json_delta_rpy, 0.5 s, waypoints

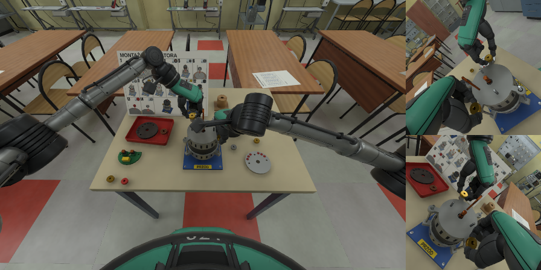R 399 -57 987, 1 1 -100, 98 19 1, 9, tips 16 30 124, 16 62 125, 7 45 63, -10 43 56, -22 42 51. L 498 39 987, 0 -1 -100, 8 100 -1, 9, tips 15 -29 124, 15 -62 125, 6 -45 63, -10 -43 56, -22 -41 51. Base. Head 0 48. Camera 103 1 1365, 63 0 -78, 0 -100 0

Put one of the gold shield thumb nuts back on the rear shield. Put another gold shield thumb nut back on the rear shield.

{"right": {"position": {"x": 0.3, "y": -1.3, "z": 3.1}, "rotation": {"roll": -0.4, "pitch": 0.0, "yaw": -2.0}, "grip": 0.00, "thumb": {"thumb_x": 0.3, "thumb_y": 11.9, "thumb_z": -3.0}, "index": {"index_x": 1.0, "index_y": -12.0, "index_z": -3.9}, "middle": {"middle_x": 0.0, "middle_y": 0.1, "middle_z": 0.0}, "ring": {"ring_x": -0.1, "ring_y": 0.2, "ring_z": -0.4}, "little": {"little_x": 0.4, "little_y": 0.0, "little_z": 0.1}}, "left": {"position": {"x": -0.3, "y": -0.9, "z": 3.9}, "rotation": {"roll": 0.4, "pitch": 0.0, "yaw": -1.8}, "grip": 0.00, "thumb": {"thumb_x": 1.1, "thumb_y": -12.9, "thumb_z": -4.1}, "index": {"index_x": 2.0, "index_y": 11.0, "index_z": -3.0}, "middle": {"middle_x": 0.0, "middle_y": -0.1, "middle_z": 0.0}, "ring": {"ring_x": -0.2, "ring_y": -0.3, "ring_z": -0.3}, "little": {"little_x": 0.7, "little_y": 0.8, "little_z": -0.2}}, "base": {"forward": 0.2, "left": 0.0, "turn_left": 0.0}}
